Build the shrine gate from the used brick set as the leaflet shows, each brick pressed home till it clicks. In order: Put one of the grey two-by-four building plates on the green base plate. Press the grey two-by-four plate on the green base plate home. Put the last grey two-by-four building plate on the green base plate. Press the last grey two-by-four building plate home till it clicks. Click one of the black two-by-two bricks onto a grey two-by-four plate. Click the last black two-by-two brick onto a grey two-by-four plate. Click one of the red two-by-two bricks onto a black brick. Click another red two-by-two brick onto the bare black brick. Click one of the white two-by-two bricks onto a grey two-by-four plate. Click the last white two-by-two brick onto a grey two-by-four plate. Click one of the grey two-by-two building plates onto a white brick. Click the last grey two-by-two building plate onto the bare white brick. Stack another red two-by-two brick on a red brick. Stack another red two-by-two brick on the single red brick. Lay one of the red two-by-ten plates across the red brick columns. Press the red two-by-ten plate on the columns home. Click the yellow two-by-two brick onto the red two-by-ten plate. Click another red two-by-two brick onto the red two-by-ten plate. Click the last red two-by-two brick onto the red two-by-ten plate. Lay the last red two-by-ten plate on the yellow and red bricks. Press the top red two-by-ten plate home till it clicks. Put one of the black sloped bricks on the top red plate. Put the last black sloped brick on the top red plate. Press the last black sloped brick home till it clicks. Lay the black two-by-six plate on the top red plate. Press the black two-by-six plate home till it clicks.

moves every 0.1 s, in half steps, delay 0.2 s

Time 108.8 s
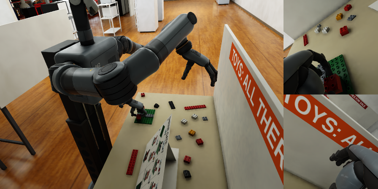C533 R553595412500600500592500461096t517487622i529606623m506607625r482607621e479558348 L480705489501600498400501502020t515479606i526430608m506455563r487458557e489610556

L564470489500514500500m500501507r500501506e534450505
L589488486500520500500t501500500m500500506r500500505e542450496
L606500481500526500500
L614504481500530500500r500500502
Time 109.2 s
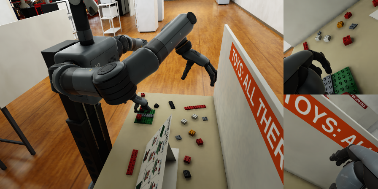C533 R553595412500600500592500461096t517487622i529606623m506607625r482607621e479558348 L490698488501600499400501510026t516483608i527425609m506457571r487460564e493601558

L621506480500532500500m500500501
L621506480500534500500
L616504481500534500500e534470483
L608504482500532500500
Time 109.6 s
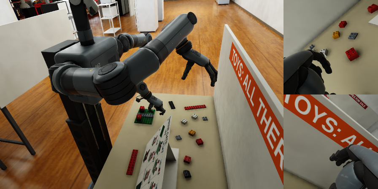C533 R553595412500600500592500461096t517487622i529606623m506607625r482607621e479558348 L515699483500600499405500532026t517483608i527425609m506456574r487460566e501591557

L598504482500526500500
L587504485500522500500
L576504487500518500500
L566506489500514500500
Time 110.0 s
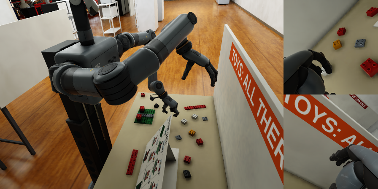C533 R553595412500600500592500461096t517487622i529606623m506607625r482607621e479558348 L537700480500600500414500551026t517483608i527425609m506456575r487460566e507587553

L553508491500510498500
L544510493498508498500e515510485
L529516496
L515518497
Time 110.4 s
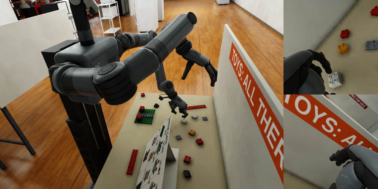C533 R553595412500600500592500461096t517487622i529606623m506607625r482607621e479558348 L551702478500600500420500560026t517483608i527425609m506456575r487460566e511588550

L504512499
L500502498500500500500
hold
hold
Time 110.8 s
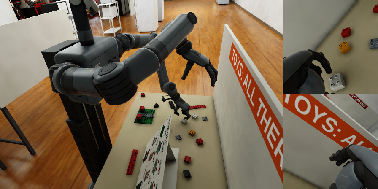C533 R553595412500600500592500461096t517487622i529606623m506607625r482607621e479558348 L554705477500600500421500561026t517483608i527425609m506456575r487460566e513591548

L509506496
L516512491
L519520488
L517526489
